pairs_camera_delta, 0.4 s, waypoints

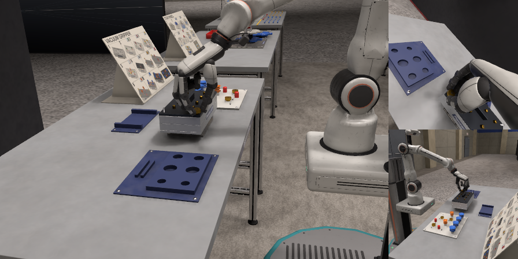R 9 -66 1158, 4 93 36, -99 9 -12, 14, tips 20 49 176, 35 83 178, 9 85 177, -14 57 87, -30 56 78. Base. Camera 468, -4 -93 -37

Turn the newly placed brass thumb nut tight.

position x=-1 y=+0 z=+0 rotation rx=+1.0 ry=+17.3 rz=+6.8 grip=-14 thumb thumb_x=+6 thumb_y=+32 thumb_z=-12 index index_x=-5 index_y=-17 index_z=-7 middle middle_x=-1 middle_y=-15 middle_z=-6 ring ring_x=+0 ring_y=+1 ring_z=-6 little little_x=+0 little_y=+1 little_z=-4 | base forward=+0 left=+0 turn_left=+0.0
